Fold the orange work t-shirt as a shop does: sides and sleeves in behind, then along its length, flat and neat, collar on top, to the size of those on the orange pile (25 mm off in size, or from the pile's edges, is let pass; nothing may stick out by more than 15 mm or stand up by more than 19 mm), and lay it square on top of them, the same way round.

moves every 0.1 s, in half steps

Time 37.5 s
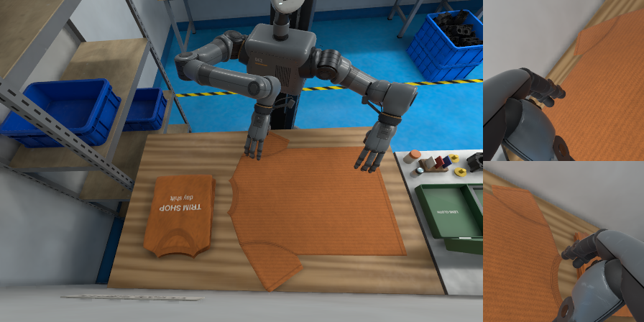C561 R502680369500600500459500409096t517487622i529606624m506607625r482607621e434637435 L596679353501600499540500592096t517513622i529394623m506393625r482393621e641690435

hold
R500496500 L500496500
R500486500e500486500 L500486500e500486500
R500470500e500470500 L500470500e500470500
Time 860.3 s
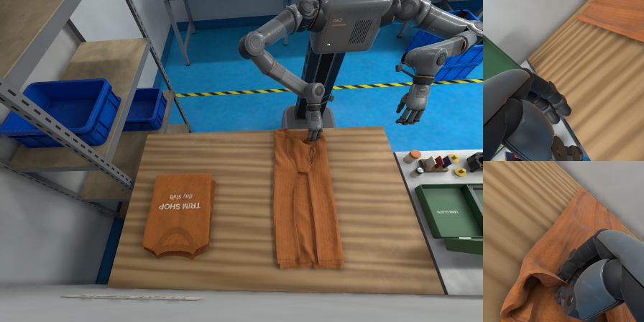C561 R570731410500599487498487401003t517541621i525559624m506560624r486559621e496642467 L651689403500600500517500599040t517482623i526425624m506425624r485425621e728658481

R500498506517500501500t500482504i500503500m500504500r500504500
R500496506517500501500t500488501i501507500m500507500r499507500
R501496507514500501500t500497500i500503500m500502500r500503500
R501496507511500500500t500496500i501507500m500506500r499507500
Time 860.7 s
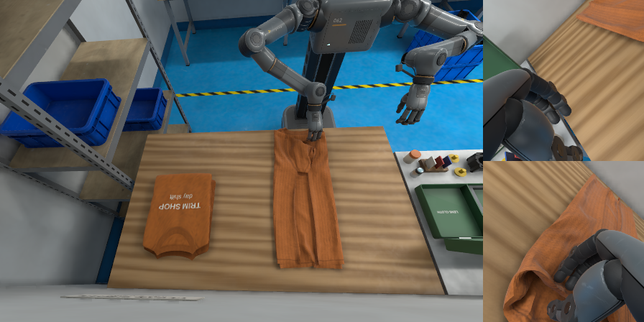C561 R570730411500600497499497400023t517527623i525566624m506566624r486566621e496639467 L651689403500600500517500599040t517482623i526425624m506425624r485425621e728658481

R500498508510500499500t500498500i500503500m500503500r500503500
R498496510508500500500t500495500i500505500m500505500r500505500
R500496511508500500500t500497500i500502500m500502500r500502500e503484497
R501498513508500500500t500497500i500503500m500503500r500503500
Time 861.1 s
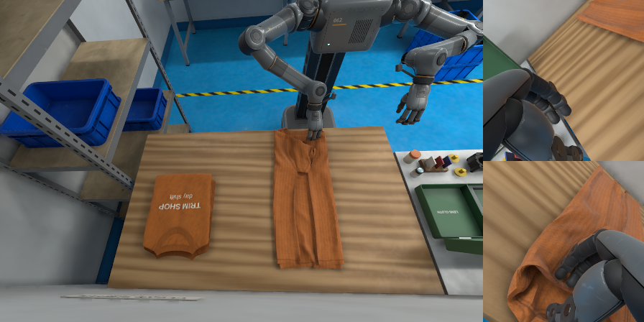C561 R570729413500600504498504400031t517523623i526571624m506571624r485571621e496636467 L651689403500600500517500599040t517482623i526425624m506425624r485425621e728657481

R501500516
R499502517503500500500i500501500
R499502517
R501502516
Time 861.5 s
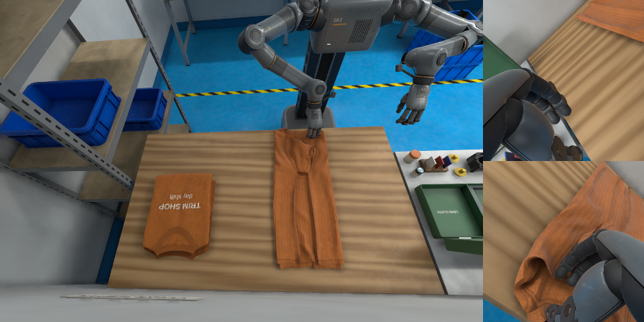C561 R570730418500600507498507400034t517522623i526572624m506572624r485572621e496636467 L651689403500600500517500599040t517482623i526425624m506425624r485425621e728657481

R501500513
R501500510
R500500508
R498492504
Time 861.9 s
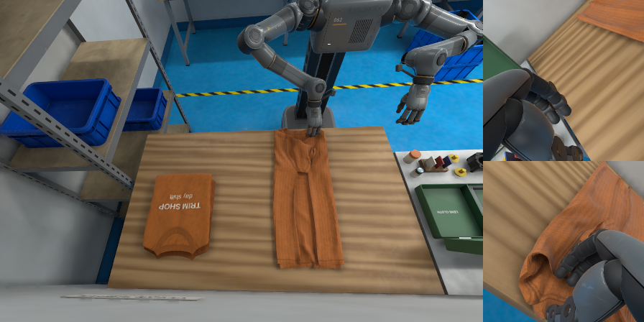C561 R570730419500600507499507400034t517522623i526572624m506572624r485572621e495636468 L651689403500600500517500599040t517482623i526425624m506425624r485425621e728657481

R499482501
R499468499497500500500
R497456497
R490442495496500501500
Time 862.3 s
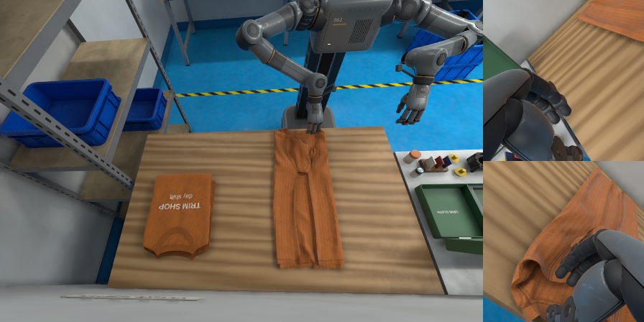C561 R570723419500600506499506400034t517522623i526572624m506572624r485572621e494633471 L651689403500600500517500599040t517482623i526425624m506425624r485425621e728657481

R485436495494500500500e486460532
R485448495e489468529
R487468495497500500500
R490478495
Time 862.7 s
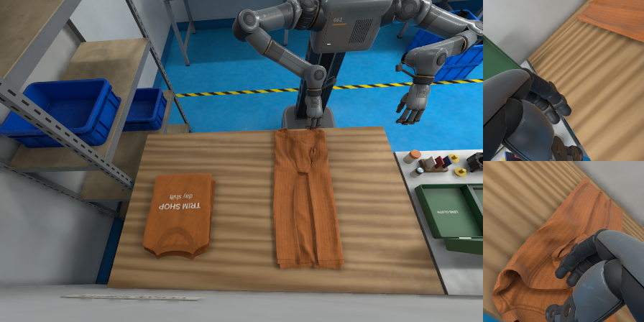C561 R566712418500600502498502400034t517522623i526572624m506572624r485572621e491627477 L651689403500600500517500599040t517482623i526425624m506425624r485425621e728657481

R493478495497498500500e508462506
R492476497497500500500e521426500
R489476497e531412499
R480470493499500501500e529412511
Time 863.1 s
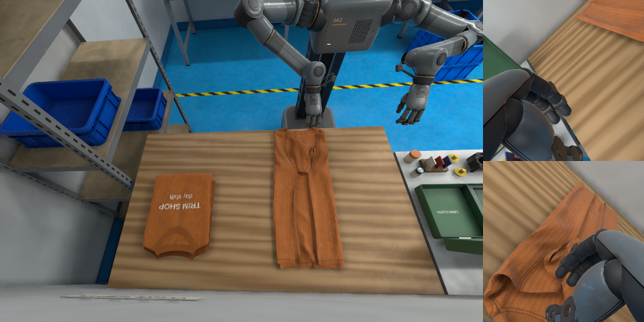C561 R564707417500600501499501400034t517522623i526572624m506572624r485572621e494614478 L651689403500600500517500599040t517482623i526425624m506425624r485425621e728657481

R465456486e511434536
R464456484e494468544
R479476492
hold
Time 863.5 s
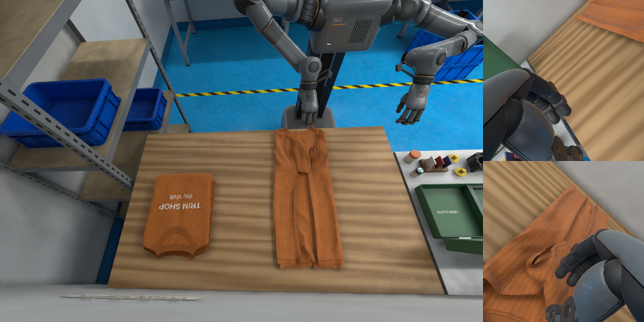C561 R558700415500600500499500400034t517522623i526572624m506572624r485573621e495605485 L651689403500600500517500599040t517482623i526425624m506425624r485425621e728657481

hold
hold
hold
hold
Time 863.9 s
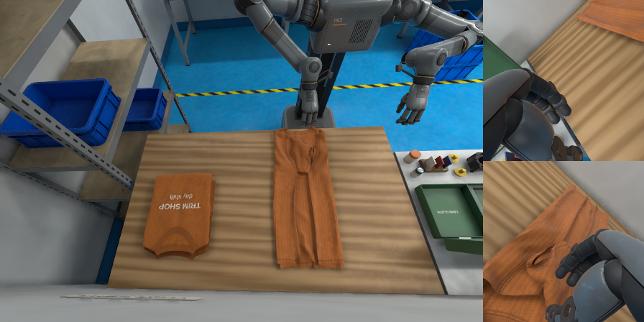C561 R559700415500600500499500400034t517522623i526572624m506572624r485573621e495605485 L651689403500600500517500599040t517482623i526425624m506425624r485425621e728657481

R499492501e501492499 L500492500e500492500
R500478500e501478499 L500478500e500478500
R500464500e500464500 L500464500e500464500
R500452500e500458503 L499452501e500456500
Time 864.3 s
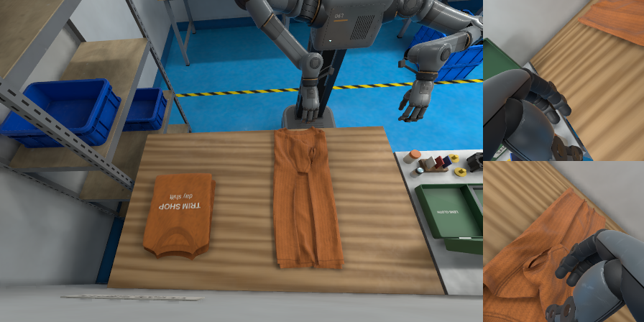C561 R559694415500600500499500400034t517522623i526572624m506572624r485572621e495600485 L651683403500600500517500599040t517482623i526425624m506425624r485425621e728653481

R500446500e498456504 L500446500e501454499
R501452501e500456503 L500452500e500456500
R501456501e500458500 L500456500e500458500
R500460500e501458499 L501460501e501458501
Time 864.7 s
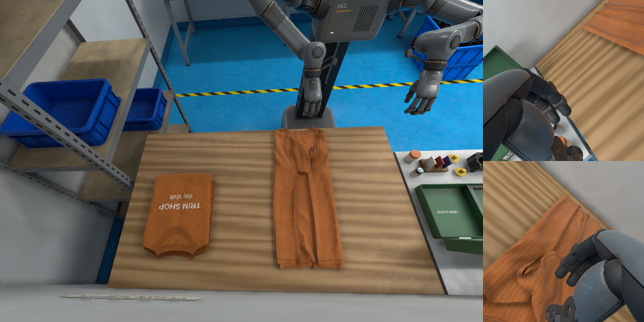C561 R559683415500600500499500400034t517522623i526572624m506572624r485573621e494591486 L651672403500600500517500599040t517482623i526425624m506425624r485425621e728643481

R500460500e501458499 L501460501e501458501
R500460500e501460499 L500462500e500460500
R500466500e502462496 L500466500e500462500
R500478500e503468492 L500478500e500470503
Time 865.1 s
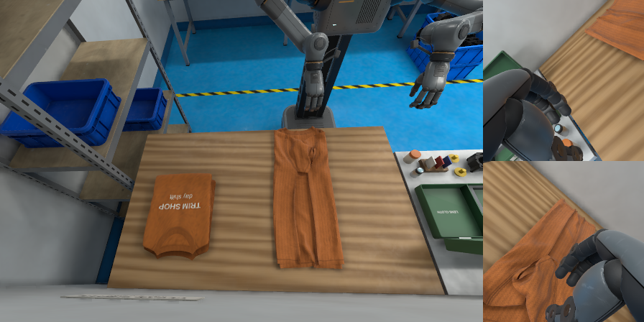C561 R559675415500600500499500400034t517522623i526572624m506572624r485573621e495582485 L651665403500600500517500599040t517482623i526425624m506425624r485425621e728634481

R500492500 L500492500
hold
hold
hold
hold
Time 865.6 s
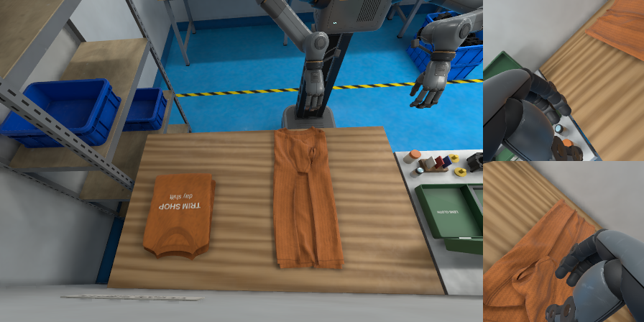C561 R559675415500600500499500400034t517522623i526572624m506572624r485573621e495580484 L651665403500600500517500599040t517482623i526425624m506425624r485425621e728632481

B500500499
B502500494
B505500485
B508500475
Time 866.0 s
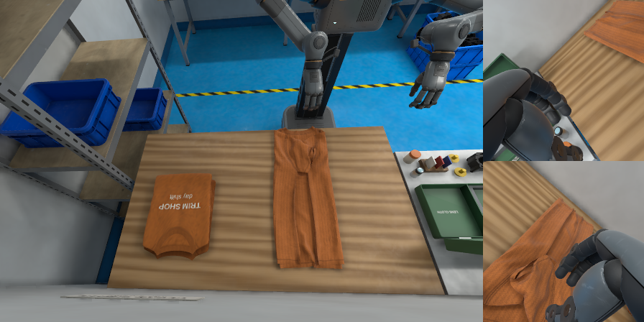C561 R557675415500600500497500400034t517522623i526572624m506572624r485573621e494580485 L649664402500600500519500598040t517482623i526425624m506425624r485425621e727632478

R496502496 B511500466
R494502497500502500500 L496500498 B514499458
L496500498 B517499451
B519499446
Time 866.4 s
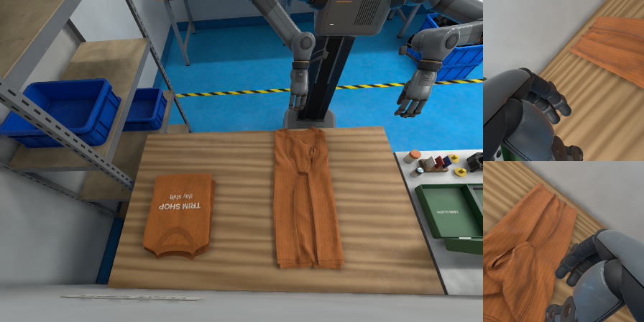C561 R542675416500600500484500401034t517522623i526572624m506572624r485573621e489580494 L632664392500600500531500595040t517482623i526425624m506425624r485425621e718632458

B521499441
B523499435
L497500500 B525498428
B526498424
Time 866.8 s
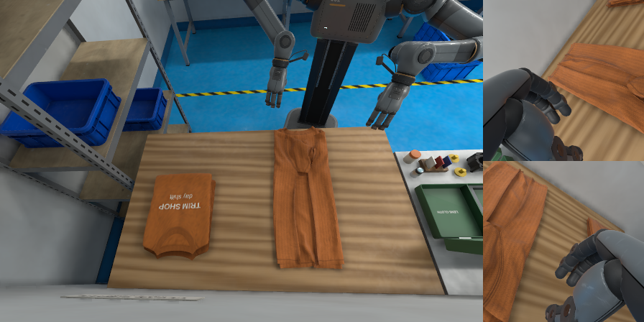C561 R519675421500600500465500406034t517522623i526572624m506572624r485573621e482580508 L602664380500600500549500587040t517482623i526425624m506425624r485425621e700633427

B526498422
B527498421
B528498419
B528498419
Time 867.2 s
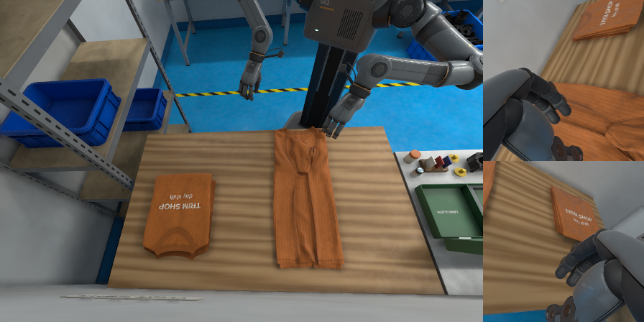C561 R493675435500600500443500418034t517522623i526572624m506572624r485573621e478580528 L563664374500600500569500573040t517482623i526425624m506425624r485425621e670633396

R499500501 B528498421
B527498422
L500498503 B526498424
B525498428
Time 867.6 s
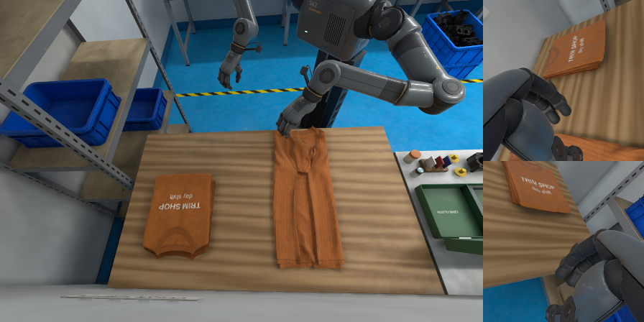C561 R471675453500600500425500434034t517522623i526572624m506572624r485573621e479580548 L525665377500600500584500554040t517482623i526425624m506425624r485425621e634633374

B524498433
B522498439
B520498444
B517499451
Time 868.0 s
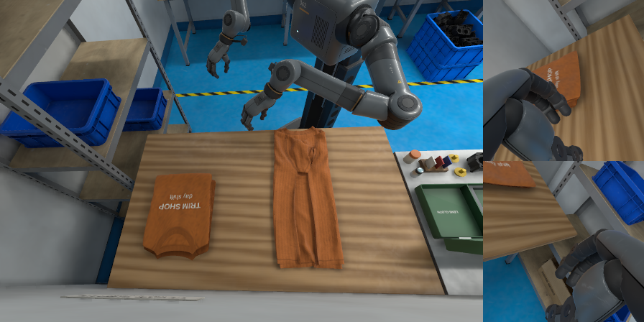C561 R456675472500600500414500450034t517522623i526572624m506572624r485573621e483580563 L494665387500600500593500536040t517482623i526425624m506425624r485425621e601633362

L503498500 B514499459
R504498499 L504498499 B512499466
B509499473
B506499482
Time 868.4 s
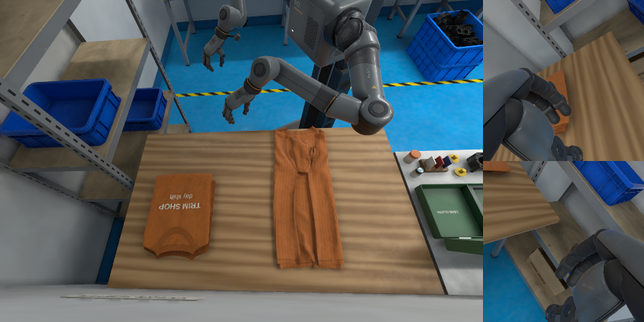C561 R450675483500600500409500459034t517522623i526572624m506572624r485573621e487580570 L479664395500600500597500526040t517482623i526425624m506425624r485425621e582632358

B503499490
R504498499 L504500499 B502499499
B503499507
B505499517
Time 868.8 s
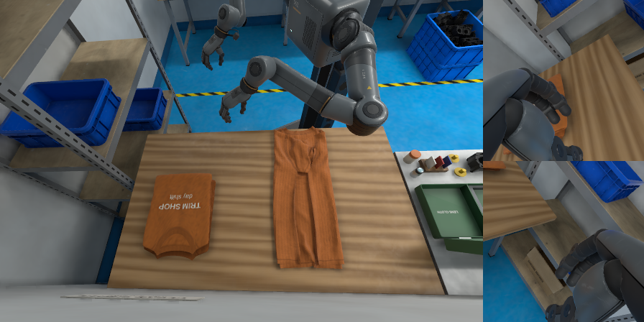C561 R450675484500600500408500460034t517522623i526572624m506572624r485572621e486580571 L477664395500600500597500525040t517482623i526425624m506425624r485425621e580632358

L499500499 B508499527
R496502496 L499500496 B512500536
R497500497500498500500 B515500544
R500500497 L500502497 B517500553
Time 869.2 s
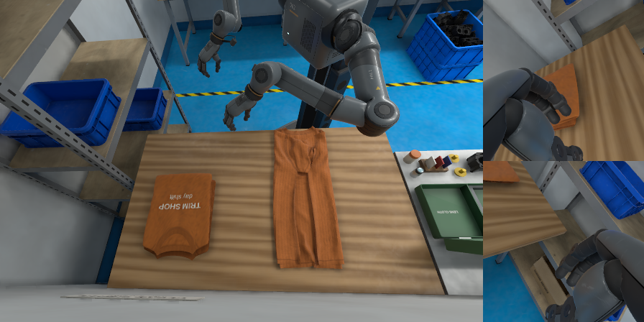C561 R447675472500600500412500453034t517522623i526572624m506572624r485573621e475580560 L481664386500600500595500533040t517482623i526425624m506425624r485425621e588632356

B519500560
B522501568
L501500499 B524501574
R499500496 B525502579
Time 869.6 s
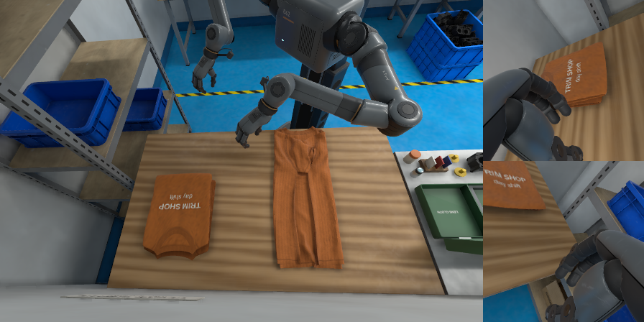C561 R443675442500600500423500436034t517522623i526572624m506572624r485573621e455580536 L494664364500600500586500550040t517482623i526425624m506425624r485425621e603632356

B526502583
B527502587
B528503587
L501500499 B529503588
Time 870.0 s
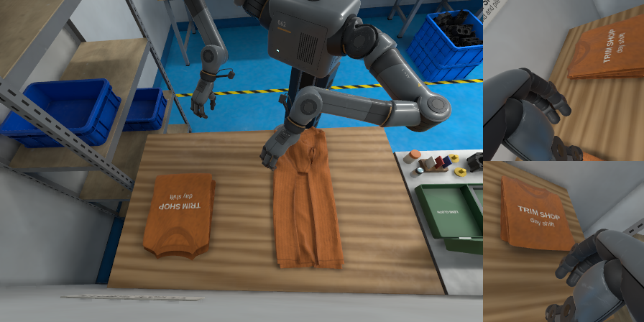C561 R447675410500600500438500422034t517522623i526572624m506572624r485573621e437580499 L513664345500600500574500567040t517482623i526425624m506425624r485425621e624632360

L501500499 B529503587
B528503584
B528503583
B527503579
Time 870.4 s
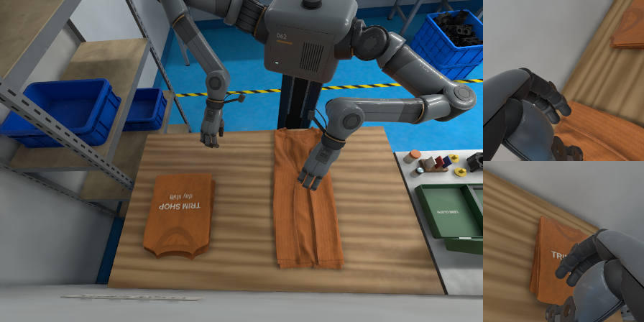C561 R460675373500600500460500409034t517522623i526572624m506572624r485573621e428580457 L540665326500600500555500584040t517482623i526425624m506425624r485425621e644632370

B525503574
B523503568
B521502561
L500498503 B520502553
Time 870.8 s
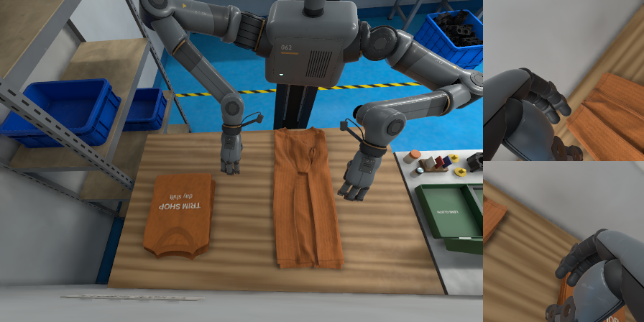C561 R481675342500600500483500401034t517522623i526572624m506572624r485573621e429580421 L571665316500600500533500595040t517482623i526425624m506425624r485425621e659632382

B518502547
R499500501 B515502541
R499500501 B511502533
L499498501 B508501524
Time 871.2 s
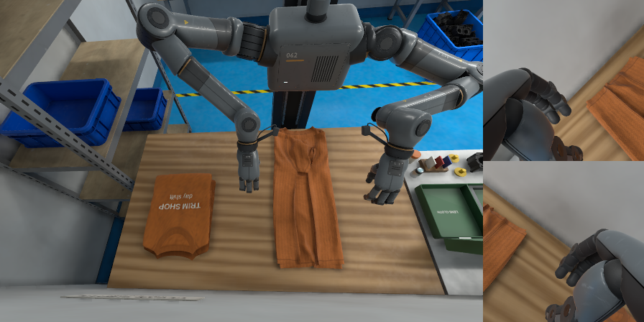C561 R495675327500600500496500400034t517522623i526572624m506572624r485573621e433580399 L587665313500600500520500598040t517482623i526425624m506425624r485425621e666632390

R498498504 L497498503 B506501516
R496498504 B503501508
L497500500
hold
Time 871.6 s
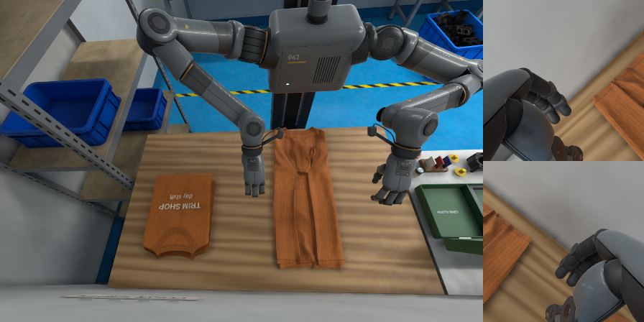C561 R498675324500600500499500400034t517522623i526572624m506572624r485573621e434580394 L591665313500600500517500599040t517482623i526425624m506425624r485425621e667632391

hold
hold
L500500500
hold
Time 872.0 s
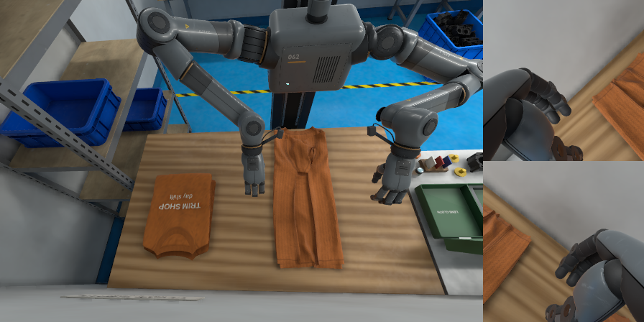C561 R498675325500600500499500400034t517522623i526572624m506572624r485573621e434580394 L591664313500600500517500599040t517482623i526425624m506425624r485425621e667632391

hold
R501500499t500499500i500501500m500501500r500501500 L499502499 B500500500
R508506485e507504480 L493510490500498500500
R514514471t500498500i500501500r500501500e513510464 L488518478i500499500
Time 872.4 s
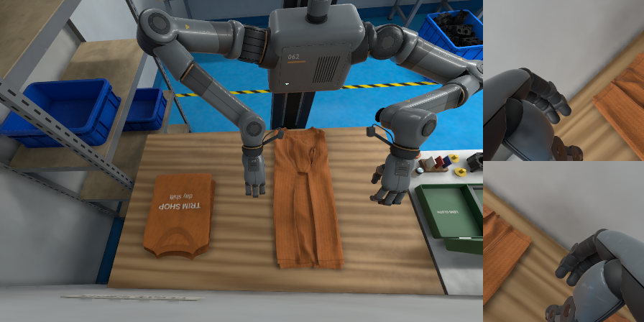C561 R499675324500600500499500400035t517521623i526573625m506573624r485573621e435580393 L590665313500600500517500599040t517482623i526425624m506425624r485425621e666633390

R519520458i500501500e518514454 L484528468500496500500
R522524453i500501500m500501500r500501500e521518451 L482532462m500499500r500499500
R525526450501500499500i500501500e521528449 L480536461500496500500
R526528449t500498500i500502500m500502500r500502500e521536449 L479538459500494500500t500501500
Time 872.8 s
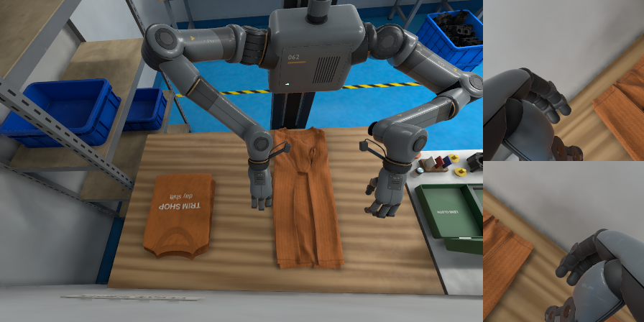C561 R504680313500600501499501400038t516520623i526574625m506574624r485574621e439585382 L587672305500600500514500599041t517482623i526425624m506424624r485424621e661639384

R526532446i500501500e521544449 L478542458501494499500
R527536443500500500500i500501500e526542449 L478546455501496499500
R525538442 L479550454500496500500
R525542442500500500500t500499500i500501500m500501500r500501500 L479552454501496501500i500499500
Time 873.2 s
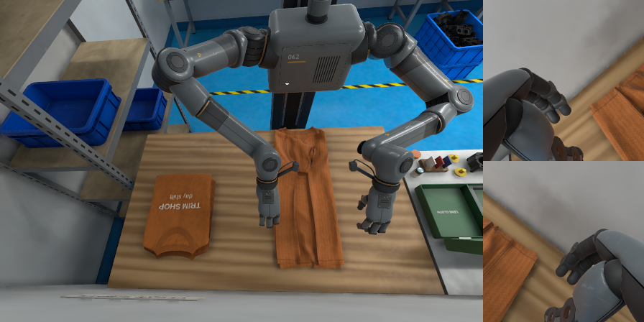C561 R509688301500600502499502400041t516518623i526575625m506575624r485576621e446593370 L582682295501600502510498600042t517482623i526425624m506424624r485424621e653645377

R524542440 L479554454501496501500
R524544440500500500500i500501500 L481554452500496500500
R521548443e547534460 L481558452500496500500
R518548443500500500500e550536463 L482558454500496500500
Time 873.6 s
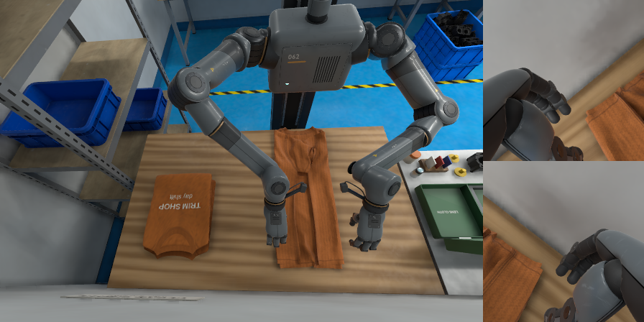C561 R515698288500600503499503400042t516518623i526576625m506576624r485576621e456600360 L578695284500600504507496600042t517482623i526424624m506424624r485424621e644650371

R517548444e547540468 L485558454500496500500
R516548447501500499500e545544472 L486558456500496500500
R515548451e549542474 L486556458500496500500
R513550455500500500500e546544479 L489556461500496500500
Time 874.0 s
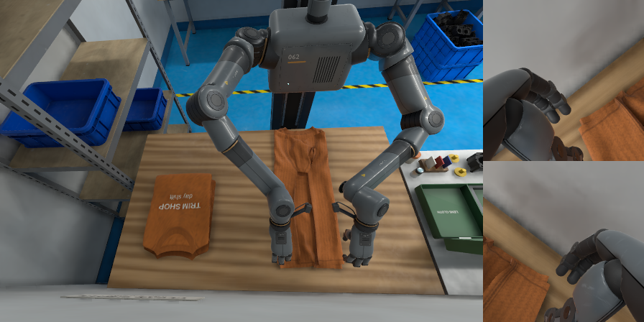C561 R519709276500600505499505400042t516518623i526576625m506576624r485576621e467609354 L575708274501600505504495600042t517482623i526424624m506424624r485424621e633653366

R510550458501500501500 L490554463
R509548459 L490552466500498500500
R507546464 L493548469
R507544469500500500500 L494546473500498500500
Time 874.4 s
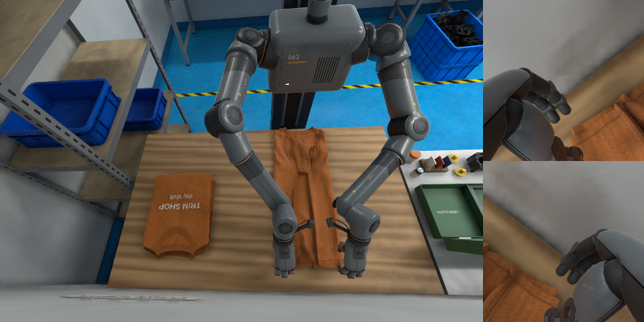C561 R521720267500600506499506400042t516518623i526576625m506576624r485576621e477620351 L573719267500600506502494600042t517482623i526424624m506424624r485424621e623656363

R505538473 L495540477
R505530476500500500500 L497532481501498501500
R502518487 L499518490
L499506496
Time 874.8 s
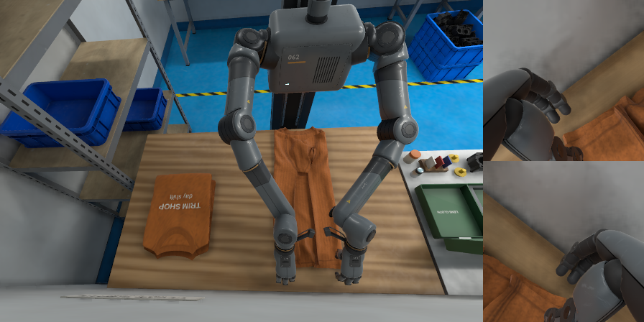C561 R522727262500600507499507400042t516518623i526576625m506576624r485576621e484628351 L572726263500600507501493600042t517482623i526424624m506424624r485424621e615656361

R500498500 L500500500499500499500
hold
R500500500t500497500i500502500m500502500r500502500 L501500501t500503500i500498500m500498500r500497500
R494506505 L505508509
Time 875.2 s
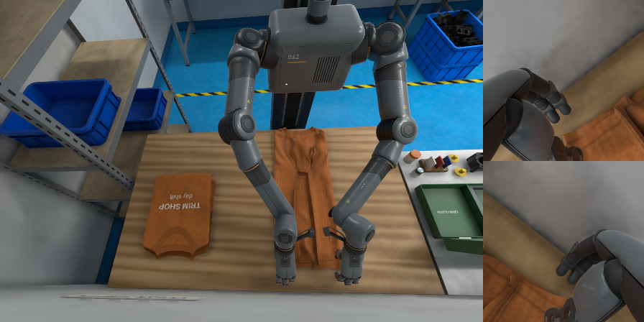C561 R522727262500600506499506400043t516517623i526577625m506577624r485577621e484629351 L572727263500600506501494600043t517483623i526423624m506423624r485423621e615656361

R491512511r500502500 L505514514t500502500m500498500r500498500
R493516510 L504516510
R497516506e504506502 L501514504
R499514501 L499514501
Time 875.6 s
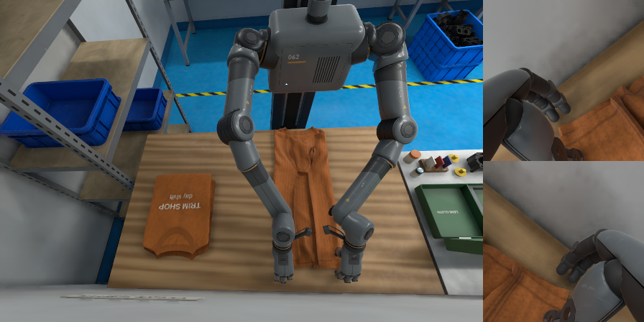C561 R520730264500600506499506400047t516515623i526578625m506578624r485578621e483630351 L573730264500600506501494600046t517485623i526422624m506422625r485421621e616658363

R500510500 L500512500
R500506500
R500504500 L500502500
L500502500
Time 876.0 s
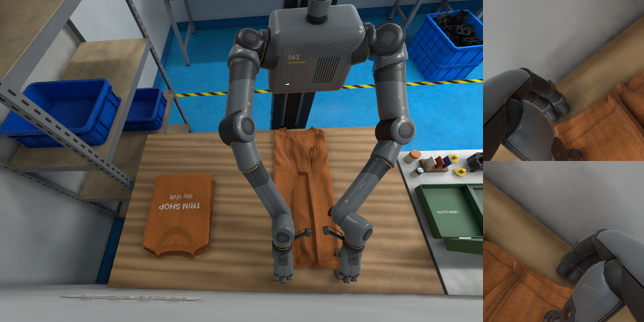C561 R520732264500600506499506400047t516515623i526578625m506578624r485579621e484631351 L573732264500600506501494600046t517485623i526422624m506422625r485421621e615659363

hold
hold
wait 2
R500502500 L499502501499500501500
R500504500499502499500 L499504501
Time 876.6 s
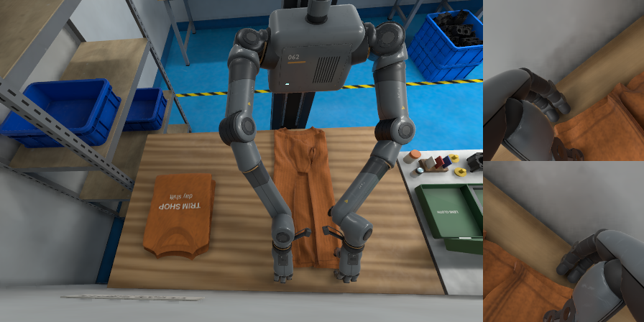C561 R520732264500600506499506400047t516515623i526578625m506578624r485579621e484631351 L573732264500600506501494600046t517485623i526422624m506422625r485421621e615659363

R501506501 L500506500
R500508500t501500500 L500508500
R500510500 L500508500
L500508500
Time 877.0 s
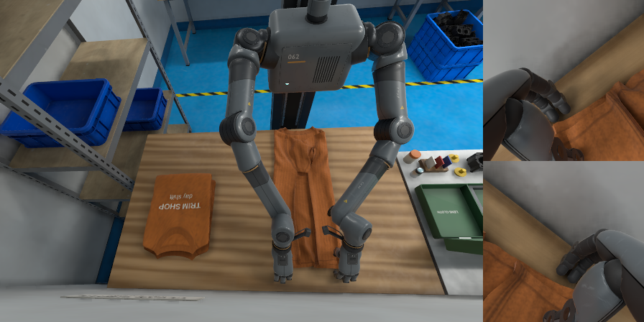C561 R520732264501600505498505400047t516514623i526577624m506578624r485579621e484632352 L573733264500600505501495600046t517485623i526422624m506422624r485421621e614659363

Rt501501501i500502501
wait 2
R500510503i500503500
Li500499501
Rt500501499i500501500r500498500 L500508500t500499500r500502500
R500510503503500503500t500502499m500499500r500499500 L499510501t500495500i500502500m500501500r501506500
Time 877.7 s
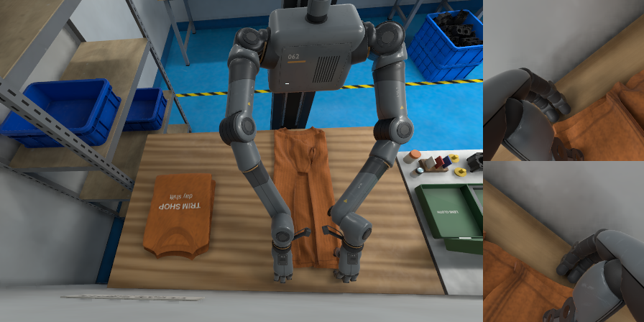C561 R520732264501600505498505400046t517515624i526578625m506578624r485578621e484632352 L573733264500600505501495600046t517485623i526422625m506422624r485422621e614659363

Rt500503499i500498500m500498500r500498500 L500510503504500499500t501490499i500504499m500503500
R501512504504500502500t500504500m500499500r500495500 Lt501482497i499509498m500505499
R500512506t501512499i499493500m500497500 L500510506t502479496i499513498m500507499r500502500
R500510508504498502500t502524495i499486498m500494499r500496500 Lt502474492i499516497m500509498r500503500
